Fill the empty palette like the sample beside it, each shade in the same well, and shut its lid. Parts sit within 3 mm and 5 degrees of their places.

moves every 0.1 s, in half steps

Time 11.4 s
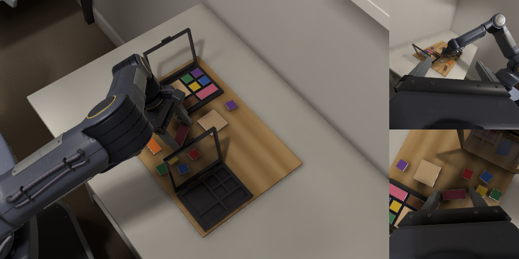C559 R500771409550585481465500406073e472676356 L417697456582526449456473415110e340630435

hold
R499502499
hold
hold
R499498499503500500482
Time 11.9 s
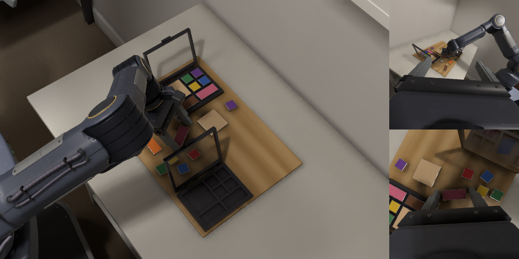C559 R500772409550585481465500406073e473676356 L417697456582526449456473415110e340630435

hold
R500498497
hold
hold
hold
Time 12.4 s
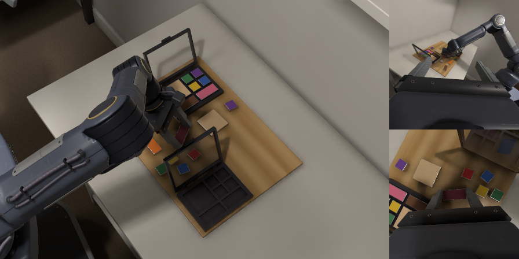C559 R500772409550585482465501406058e473676356 L417697456582526449456473415110e340630435

R499482499500502500496
R497462497
R494440497500502500500
R495426494499504499500
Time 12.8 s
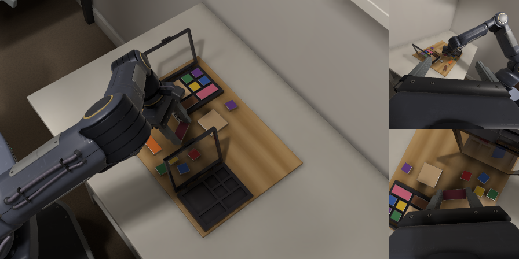C559 R500767409549585482464501407058e471672354 L417697456582526449456473415110e340630435

R493408490500508500500
R494400481500512500500
R503402468500514500500
R515412454499516501500
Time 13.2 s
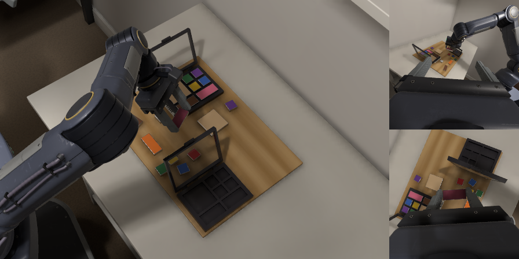C559 R499748406548585479458501409058e467661348 L417697456582526449456473415110e340630435

R532432438499518501500
R544452430500520500500
R557478423500522500500e510494452
R565498420499524499500
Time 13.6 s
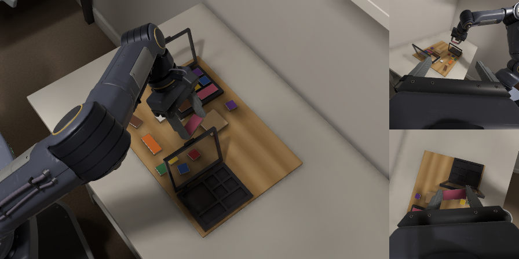C559 R508735392544585471445500417058e467656337 L417697456582526449455473415110e340630435

R570522422499524499500
R565542429500524500500
R559562437500524500500
R549576450500524500500
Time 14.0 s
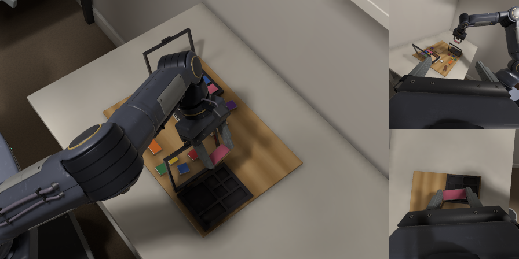C559 R522743377538585463431500428058e472661332 L417697456582526449456473415110e340630435

R534578466500520497500
R524576475500516497500
R515562484500512500500
R509548489500508500500
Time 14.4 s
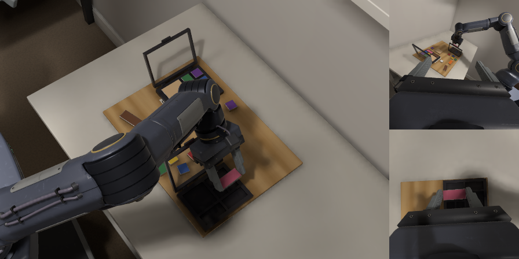C559 R528759371533585459422500437058e477670335 L417697456582526449456473415110e340630435

R505532490
R502522493
hold
hold
